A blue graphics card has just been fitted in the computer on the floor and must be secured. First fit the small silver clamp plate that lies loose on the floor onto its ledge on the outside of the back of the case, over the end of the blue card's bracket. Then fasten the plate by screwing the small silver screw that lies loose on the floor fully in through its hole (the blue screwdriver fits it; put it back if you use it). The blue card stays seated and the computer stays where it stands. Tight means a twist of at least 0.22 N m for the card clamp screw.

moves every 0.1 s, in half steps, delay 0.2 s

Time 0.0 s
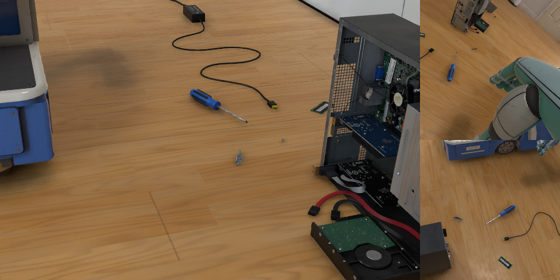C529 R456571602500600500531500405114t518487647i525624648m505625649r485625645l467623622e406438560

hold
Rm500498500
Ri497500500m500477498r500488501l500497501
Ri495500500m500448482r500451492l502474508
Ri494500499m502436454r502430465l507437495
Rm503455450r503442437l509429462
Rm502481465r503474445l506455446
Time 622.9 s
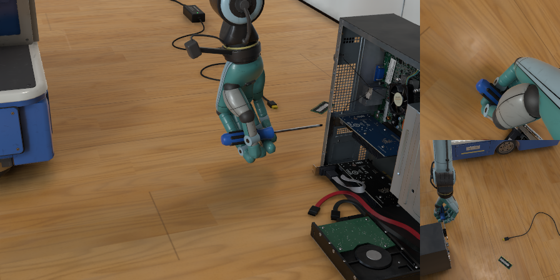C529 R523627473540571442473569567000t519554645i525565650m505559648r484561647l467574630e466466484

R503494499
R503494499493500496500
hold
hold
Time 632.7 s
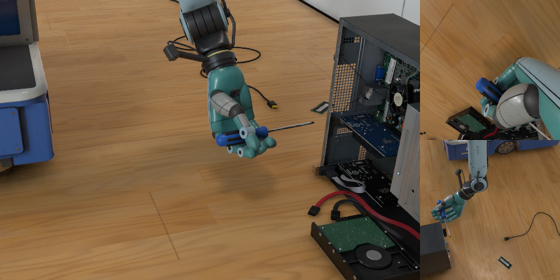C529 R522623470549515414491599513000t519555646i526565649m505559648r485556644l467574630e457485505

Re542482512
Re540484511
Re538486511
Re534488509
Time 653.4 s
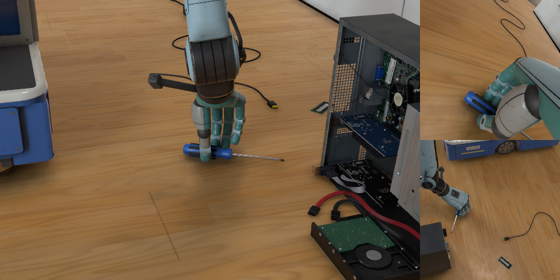C529 R503639497500600500513500599022t518535648i525576649m505575650r485571644l467572630e476477468

Rt502524492i500488497m500492497r500498500
Rt502522493
Rt501520494i499489497
Rt501519494r500498499
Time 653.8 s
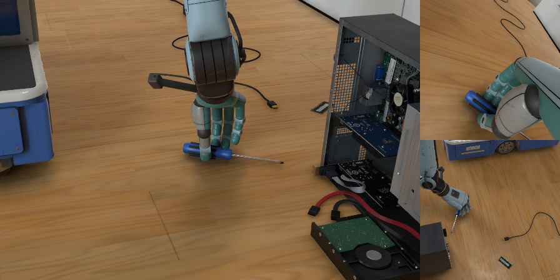C529 R503639497500600500513500599020t518538647i525576649m505575650r485570644l467572630e476477468

Rt501517494i499490497m500493497
Rt501516495i500491497r500499500
Rt500515496i500492498m500494498
hold
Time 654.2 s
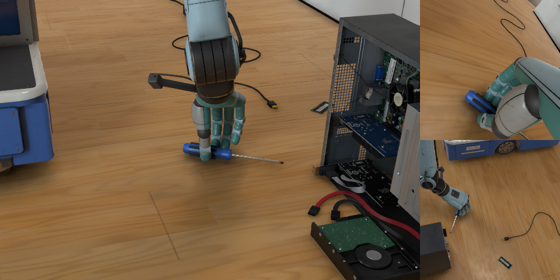C529 R503639497500600500513500599020t519537647i525576649m504575649r485570644l467572630e476477468

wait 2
Rt500514496i500493498
Rt500513496m501495498
Rt500512496
Ri500494498
hold
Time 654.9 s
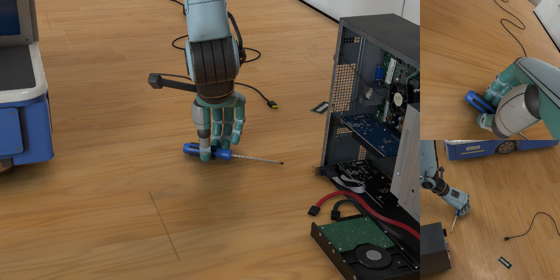C529 R503639497500600500513500599021t518537648i525576649m505575649r485570644l467572630e476477468

Rt500514496i499494498
Rt500517495i499492498m500494498
Rt501518495i499491498
Ri500491498
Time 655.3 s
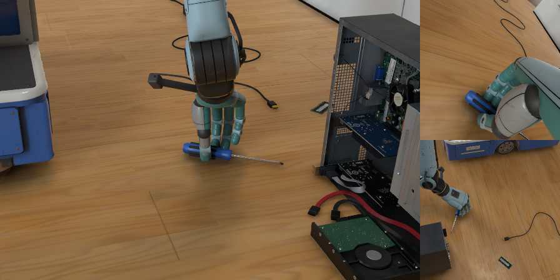C529 R503639497500600500513500599021t518537648i525576649m505575649r485570644l467572630e476477468

R500504500
R500506500t500516495
Rt500514496i500492498
R500504500t500513496
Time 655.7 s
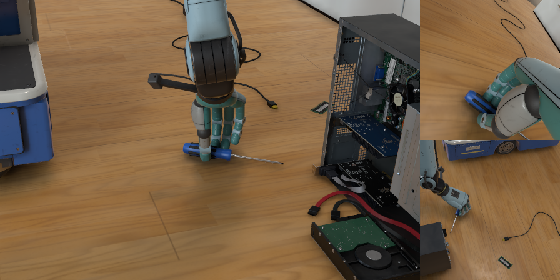C529 R503640497500600500513500599020t518537648i525576649m505575650r485570645l467572630e476477468

Ri500493498
Rt500512496m500495498
hold
hold
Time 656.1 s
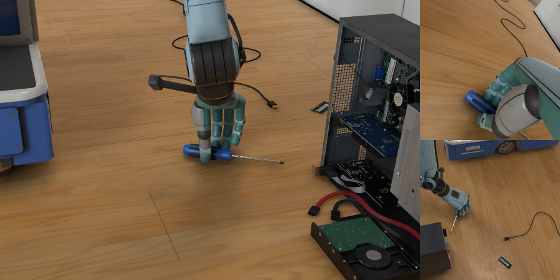C529 R503640497500600500513500599021t518537648i525576649m505575649r485570644l467572630e476478468

Rt500510498i500495499m500496499
Rt500504500i500498500m500499500
Rt500499500i500501500m500501500r500501500
Rl500501500
Ri500501500m500501500r500502500l500502500
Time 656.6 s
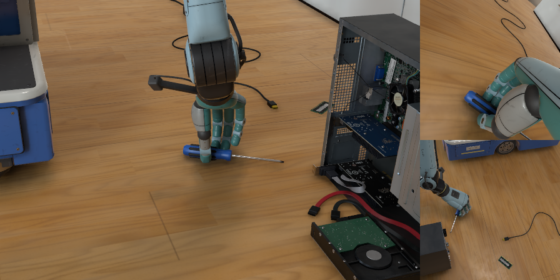C529 R503640497500600500513500599022t519536648i525576650m504575650r485570644l467572630e476478468

Rt500499500i500501500m500501500
hold
hold
R500502500
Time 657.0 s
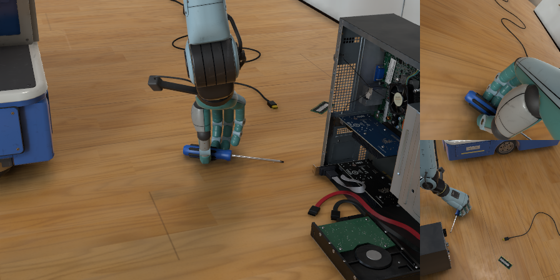C529 R503640497500600500513500599025t518534648i525578649m504576650r485572644l467574630e476478468

R500504500
hold
Rt500501500
hold
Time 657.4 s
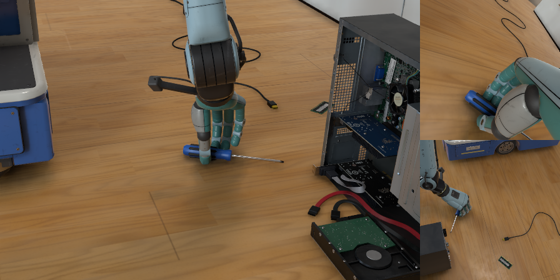C529 R503641497500600500513500599025t518534648i525578649m504577649r485572644l467574630e476478468

hold
Ri500499500m500499500r500504500l500504500
Rt500507499i499496499m500498499
Rt500512497i499494498m500496498
Rt501514496i499492498m500496498r500496500l500497500
Rt501512497
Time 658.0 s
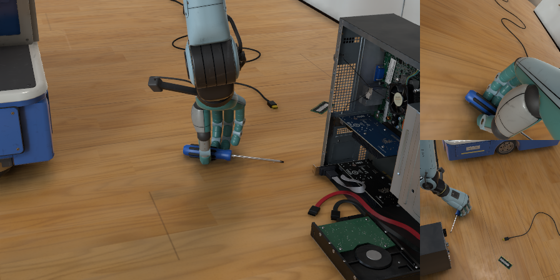C529 R503641497500600500512500599022t518536648i525577649m504576649r485576645l467578630e476478468

Ri500494499l501496500
Rm501496499
Rt500509498
Rt499508498i500496499m500497500
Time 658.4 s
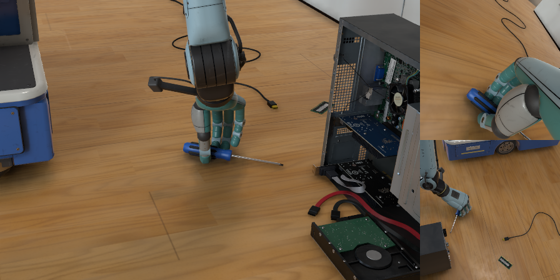C529 R503641497500600500513500599019t519538647i525576649m504575648r485572645l467573630e476478468

Rt499506498i500497499
Rt499504499m500499500
Rt499508498i500495499m500497499
Rt500514496i500492498m500496498r500498499
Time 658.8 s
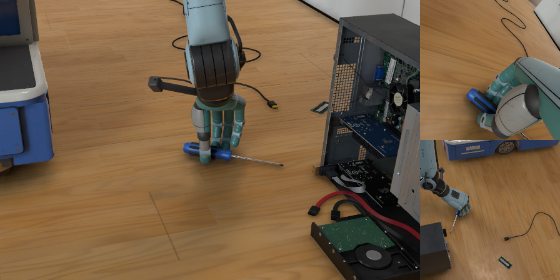C529 R503641497500600500513500599020t519538647i525576649m504575649r485572645l468573630e476478468

Rt500517495i500491498m500495498
Ri500490497m501494498l500499500
hold
Rt500516495i500491497
